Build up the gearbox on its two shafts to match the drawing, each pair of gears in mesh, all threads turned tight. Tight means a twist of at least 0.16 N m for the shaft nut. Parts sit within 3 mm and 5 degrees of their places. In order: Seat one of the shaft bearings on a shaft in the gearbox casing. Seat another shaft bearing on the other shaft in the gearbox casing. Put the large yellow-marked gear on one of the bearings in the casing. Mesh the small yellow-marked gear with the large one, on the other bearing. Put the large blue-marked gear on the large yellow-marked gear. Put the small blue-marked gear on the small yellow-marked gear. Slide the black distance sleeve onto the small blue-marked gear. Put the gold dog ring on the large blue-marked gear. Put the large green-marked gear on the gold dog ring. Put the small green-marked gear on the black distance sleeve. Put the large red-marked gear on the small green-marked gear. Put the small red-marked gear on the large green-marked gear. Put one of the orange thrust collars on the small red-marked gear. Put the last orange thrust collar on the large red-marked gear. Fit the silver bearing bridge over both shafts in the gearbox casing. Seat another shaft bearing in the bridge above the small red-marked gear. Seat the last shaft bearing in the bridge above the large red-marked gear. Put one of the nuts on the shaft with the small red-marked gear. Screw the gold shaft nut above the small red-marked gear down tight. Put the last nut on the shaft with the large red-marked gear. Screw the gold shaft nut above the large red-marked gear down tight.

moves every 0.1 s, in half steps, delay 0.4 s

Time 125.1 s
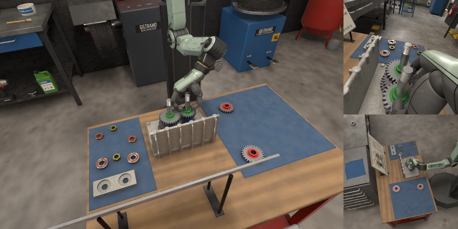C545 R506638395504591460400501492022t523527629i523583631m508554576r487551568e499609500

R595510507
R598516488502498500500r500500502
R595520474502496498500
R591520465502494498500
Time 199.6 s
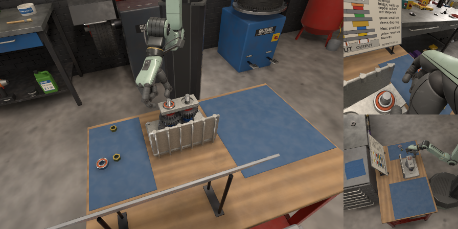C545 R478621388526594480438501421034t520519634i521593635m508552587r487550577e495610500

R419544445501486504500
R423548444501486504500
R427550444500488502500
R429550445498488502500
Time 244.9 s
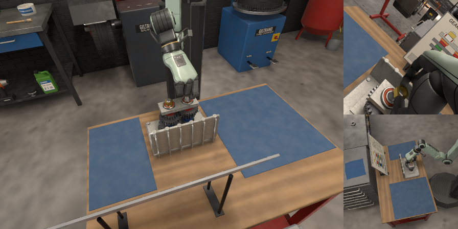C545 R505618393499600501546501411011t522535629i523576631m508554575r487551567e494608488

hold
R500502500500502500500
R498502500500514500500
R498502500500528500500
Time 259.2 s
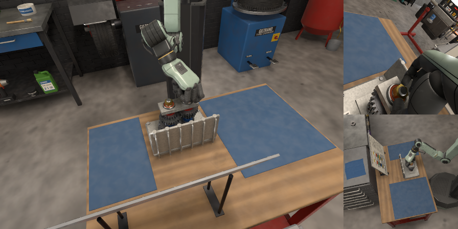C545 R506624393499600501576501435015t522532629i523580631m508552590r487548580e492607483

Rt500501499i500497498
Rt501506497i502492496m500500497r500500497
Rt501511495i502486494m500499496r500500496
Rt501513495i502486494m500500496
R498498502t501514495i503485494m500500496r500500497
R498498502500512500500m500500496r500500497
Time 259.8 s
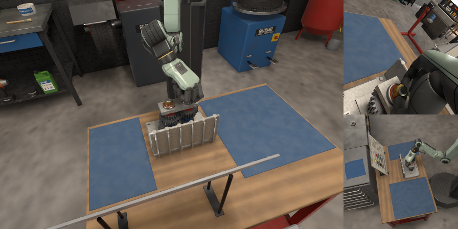C545 R506624393499600501576501435011t522534628i524576630m508552589r487548579e492607483

R498500502500534500500i503485493m500500496r500500497
R499500504500550500500m500500496r500501497
R499500504500560500500m500500496r500501497
R501502504500564500500
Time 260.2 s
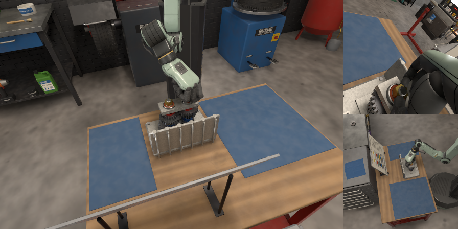C545 R506624393499600501574501432010t522535628i524576631m508552583r487549574e492607484

R501502504500566500500m500501497r500501497
R501502504500566502500
R501502504500566502500
R501502504500566500500m500501499r500502498
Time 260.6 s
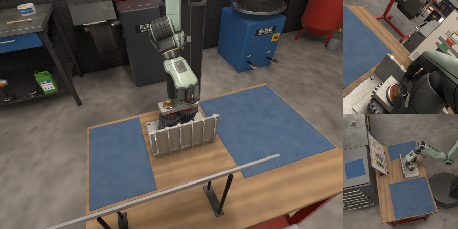C545 R506624393500600501539501408010t522535629i524576631m508552578r487550571e495609493

R501502504500564500500
R503502504500560502500
R502502502500554502500
R502500502500546500500
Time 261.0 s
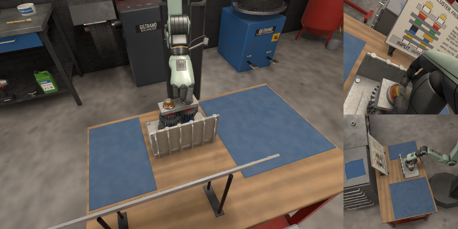C545 R505624393500600501495501400010t522535629i524576631m508553576r487550568e497609497

R500500502502538500500
R500502502502532500500
R500502502502532500500
R500502502502532500500t506513494
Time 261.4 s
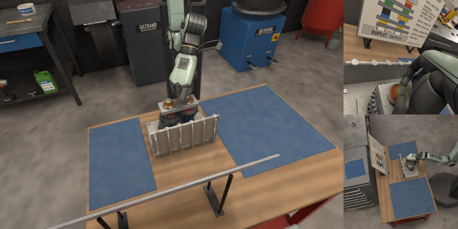C545 R506624394500600500450500413011t520535628i525576631m508554576r487552567e499609495

R500502502502530502500
R500502502502524502500
hold
hold
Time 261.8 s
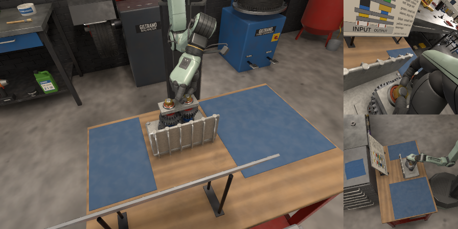C545 R506624394501600500433500425011t519535629i525576631m508554576r487552567e501609492

R500500502t506510496i501488494
Rt502503499i500496499
Rt500499500i500501500
hold
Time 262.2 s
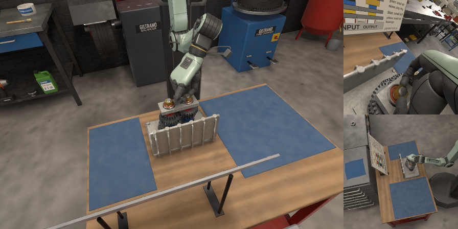C545 R506624394500600500425500434011t518536629i525577632m508554576r487552567e502608489

R500498500t500499500i500501500
R500496498t500498500i500501500
R500488498t500496501i500503500
R500480500t501493500i499507499m500499504r500498504
R500474502t503491501i498509499m500498508r500498506
R502472502500498498500t502490504i497509501m500498509r500499506
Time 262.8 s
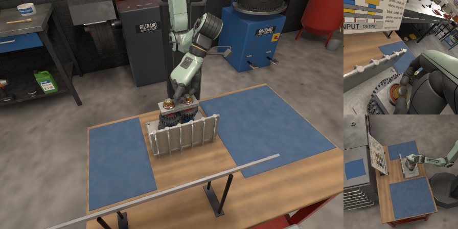C545 R506623394500600501424501435014t518534629i525579632m508554576r487552567e503608488

R509470502495492495500t498490510i497509507m500500507r500499507
R515466505490484492500t498490513i497510512m500500506r500499506
R524460509487478486500t500492513i498509514r500498505
R529456512487474484500m500500502
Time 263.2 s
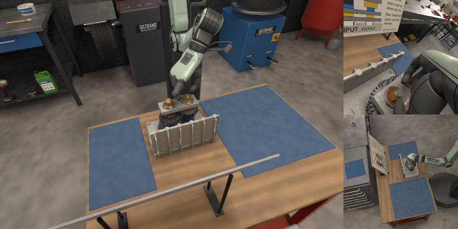C545 R506618394501600500424501435027t520524630i523588631m508552583r487550572e503607486

R531452510487472484500
R533454510489474484500
R526464509493478485500
R518474507496484489500t501499500
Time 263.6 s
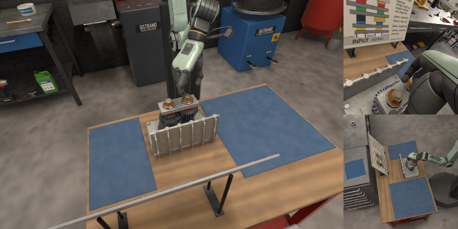C545 R512609396510599492436501423045t519512646i520601647m508552589r487548579e502608489

R509484502497492495500m500500501
Rt500499500
hold
hold
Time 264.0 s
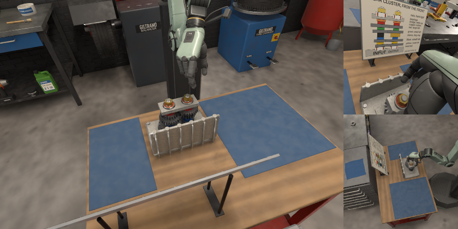C545 R518601397522597488450501414045t519512647i520600648m508552589r487548579e501608490

hold
R500500500
hold
hold
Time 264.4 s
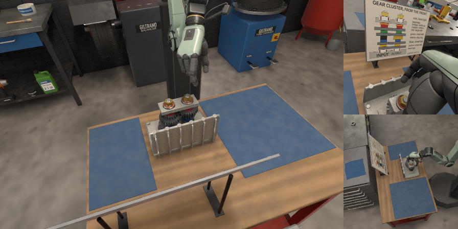C545 R518600397522597488450501413046t520511647i520600648m508552590r487548579e501608490

hold
hold
hold
hold
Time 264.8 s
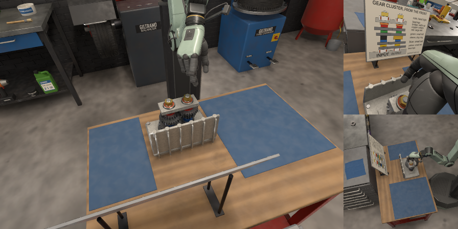C545 R518600397523597488450501413046t520511647i520600648m508552590r487548579e501608490

hold
hold
hold
hold
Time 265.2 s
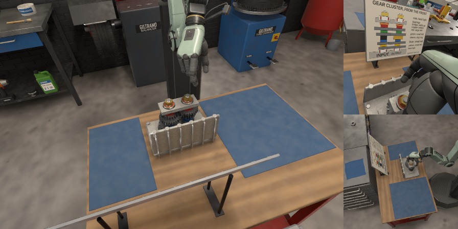C545 R518600397523597488450501413046t520511647i520600648m508552590r487548579e501608490

done
